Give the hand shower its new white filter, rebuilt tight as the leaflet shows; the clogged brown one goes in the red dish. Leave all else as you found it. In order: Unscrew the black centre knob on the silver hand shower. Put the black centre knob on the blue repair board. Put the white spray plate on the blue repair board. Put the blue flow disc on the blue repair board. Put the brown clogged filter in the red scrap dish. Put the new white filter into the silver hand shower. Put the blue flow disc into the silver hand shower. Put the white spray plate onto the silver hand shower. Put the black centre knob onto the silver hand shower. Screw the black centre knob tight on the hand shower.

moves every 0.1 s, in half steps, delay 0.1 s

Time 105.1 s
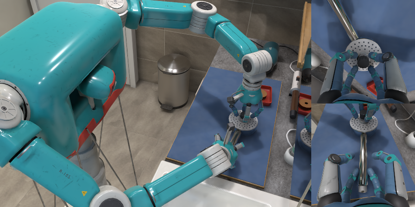C541 R554696412537564567540554426046t500464623i535500623m500524625r476500625e469661345 L574687448500600500400500509039t500526623i526500623m500474623r474500623e539626511

L497498501500380500500
L497496501500380500500e497514501
L499496502500380500500
L499498502500382500500
L498498499500382500500
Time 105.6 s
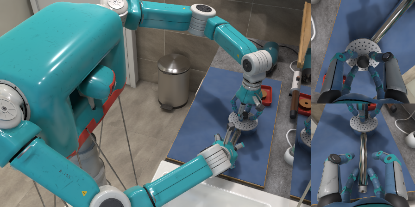C541 R554696412537564567540554426046t500464623i535500623m500524625r476500625e469661345 L574687448500600500448500415039t500526623i526500623m500474623r474500623e538629511

L497498501500380500500
L497496501500380500500
L497496501500380500500
L498498499500382500500
L498498499500382500500
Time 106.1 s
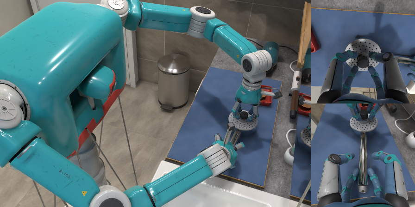C541 R554696412537564567540554426046t500464623i535500623m500524625r476500625e469661345 L574687448500600500553500415039t500526623i526500623m500474623r474500623e538631511

L499498502500380500500
L499496502500380500500
L497496501500380500500e496520495
L497498501500380500500
L497498501500382500500
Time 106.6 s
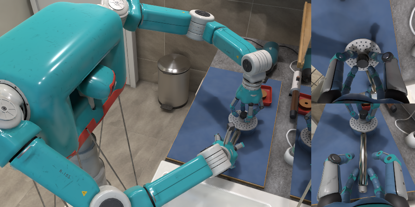C541 R554696412537564567540554426046t500464623i535500623m500524625r476500625e469661345 L574687448500600500600500509039t500526623i526500623m500474623r474500623e537635511

L499498502502382501500
L499496502500380500500
L498496499500380500500
L497498501500382500500
L497498501500390500500
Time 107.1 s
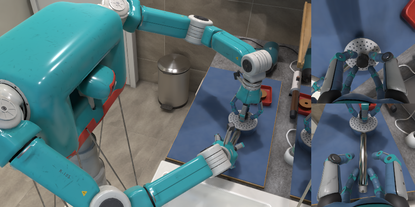C541 R554696412537564567540554426046t500464623i535500623m500524625r476500625e469661345 L574687448500600500537500593039t500526623i526500623m500474623r474500623e536639510

L497496501500430500500
L497496501500474500500
hold
L500498500500500500500
hold
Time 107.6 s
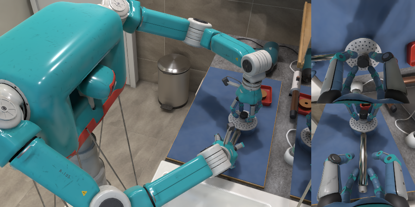C541 R554696412537564567540554426046t500464623i535500623m500524625r476500625e469661345 L574687448500600500484500599039t500526623i526500623m500474623r474500623e535641510

hold
Lt500495500i495500500m500505500r503500501
L497498501t500487500i487500500m500512500r511500501
Lt500487500m500513500
Lt500497499i495500499m500504499r505500499
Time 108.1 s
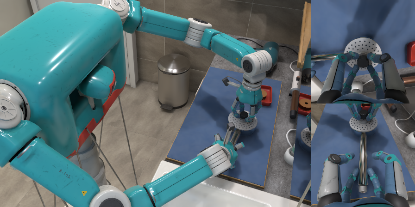C541 R554696412537564567540554426046t500464623i535500623m500524625r476500625e469661345 L574688448500600500484500599026t500519624i520500624m500480624r479500624e535640509

Lt500492494i487500492m500512493r511500493
Lt500485490i478500486m500522486r519500487
Lm500521487r519500489
L497494501500508500500r517500490
L497494501500548500500m500520489r517500491
